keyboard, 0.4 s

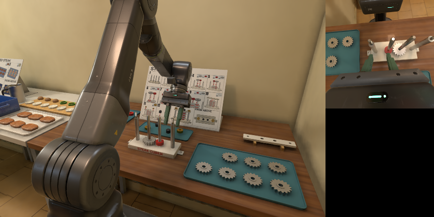R 32 336 696, -22 82 -53, -92 0 39, 39. Base. Camera 443, 0 37 93, 100 1 0

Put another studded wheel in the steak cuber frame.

> d68 f6 s58 e2 z27
